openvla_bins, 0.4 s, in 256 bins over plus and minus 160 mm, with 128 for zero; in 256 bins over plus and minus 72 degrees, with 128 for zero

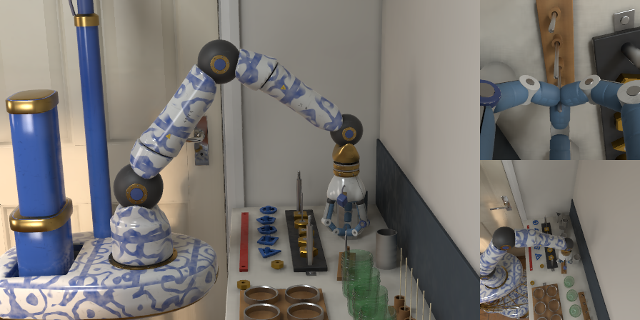R 249 175 1767, 4 96 26, -72 -16 67, 0, tips 0 -8 132, 7 4 132, -7 4 133. Base. Camera 720, -3 -97 -26

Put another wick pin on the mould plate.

128 121 126 128 128 128 0 128 130 127 126 127 126 130 127 127 128 128 128
